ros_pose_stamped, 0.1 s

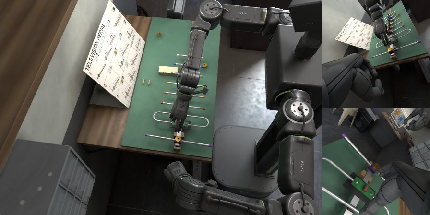R 451 166 90, 16 -1 -99, 6 100 0, 81, tips 13 -10 103, 20 88 104, 5 89 106, -8 34 55, -18 33 50. L 423 433 189, 0 0 -100, -51 86 0, 3, tips 15 -28 91, 15 -51 92, 5 -37 62, -9 -34 56, -18 -33 50. Base. Camera 419 700 1122, 10 -49 -87, -99 -16 -2
right_pose: {position: {x: 0.4507, y: 0.1657, z: 0.0895}, orientation: {x: 0.029, y: 0.996, z: -0.005, w: 0.082}}
right_gripper: {position: 0.0806}
right_thumb: {thumb_x: 0.0128, thumb_y: -0.0103, thumb_z: 0.1033}
right_index: {index_x: 0.0195, index_y: 0.0884, index_z: 0.1044}
right_middle: {middle_x: 0.0052, middle_y: 0.0889, middle_z: 0.1057}
right_ring: {ring_x: -0.0085, ring_y: 0.0340, ring_z: 0.0549}
right_little: {little_x: -0.0182, little_y: 0.0331, little_z: 0.0500}
left_pose: {position: {x: 0.4227, y: 0.4331, z: 0.1891}, orientation: {x: 0.262, y: -0.965, z: 0.001, w: 0.001}}
left_gripper: {position: 0.0033}
left_thumb: {thumb_x: 0.0146, thumb_y: -0.0281, thumb_z: 0.0906}
left_index: {index_x: 0.0150, index_y: -0.0514, index_z: 0.0923}
left_middle: {middle_x: 0.0048, middle_y: -0.0366, middle_z: 0.0623}
left_ring: {ring_x: -0.0087, ring_y: -0.0336, ring_z: 0.0556}
left_little: {little_x: -0.0181, little_y: -0.0328, little_z: 0.0498}
base: {forward: 0.0000, left: 0.0000, turn_left: 0.000}

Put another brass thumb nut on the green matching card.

right_pose: {position: {x: 0.4564, y: 0.1493, z: 0.0912}, orientation: {x: 0.037, y: 0.996, z: -0.004, w: 0.080}}
right_gripper: {position: 0.0702}
right_thumb: {thumb_x: 0.0127, thumb_y: -0.0007, thumb_z: 0.1043}
right_index: {index_x: 0.0200, index_y: 0.0782, index_z: 0.1050}
right_middle: {middle_x: 0.0052, middle_y: 0.0784, middle_z: 0.1052}
right_ring: {ring_x: -0.0085, ring_y: 0.0340, ring_z: 0.0551}
right_little: {little_x: -0.0181, little_y: 0.0331, little_z: 0.0501}
left_pose: {position: {x: 0.4228, y: 0.4330, z: 0.1891}, orientation: {x: 0.262, y: -0.965, z: 0.001, w: 0.001}}
left_thumb: {thumb_x: 0.0146, thumb_y: -0.0286, thumb_z: 0.0906}
left_index: {index_x: 0.0150, index_y: -0.0511, index_z: 0.0922}
left_middle: {middle_x: 0.0047, middle_y: -0.0360, middle_z: 0.0620}
left_ring: {ring_x: -0.0087, ring_y: -0.0335, ring_z: 0.0555}
left_little: {little_x: -0.0179, little_y: -0.0328, little_z: 0.0499}
base: {forward: 0.0000, left: -0.0001, turn_left: 0.000}
